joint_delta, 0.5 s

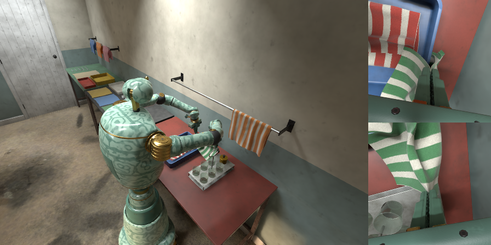R joints 88 15 -108 58 -113 74 -65, 606 -128 135, 17 0 -99, 99 1 17, 2. L joints 93 10 -119 57 -102 68 -60, 604 112 135, 17 1 -98, 98 0 17, 2. Torso joints 401. Base. Camera -306 -842 1084, 53 65 -55, 78 -62 2

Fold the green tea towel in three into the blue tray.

R534516499544500525512503 L541524500553500521510498 B500500500
